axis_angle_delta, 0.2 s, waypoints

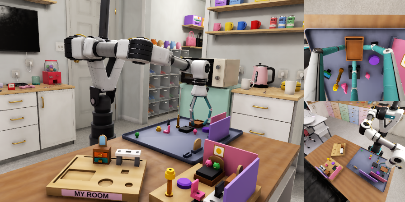R 532 220 28, 0 0 -100, 87 -50 0, 61, tips 0 -39 199, 32 19 199, -30 18 199. Base. Camera 1124 -841 374, -64 74 -20, 75 66 3

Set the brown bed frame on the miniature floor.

position: 0.1 -1.4 2.5; rotation: 0.01 0.02 1.00 4.0; gripper: 4.6; thumb: 0.0 0.8 -0.1; index: -1.0 -0.7 -0.2; middle: 0.9 -0.5 -0.2
base: 0.0 0.0 0.0
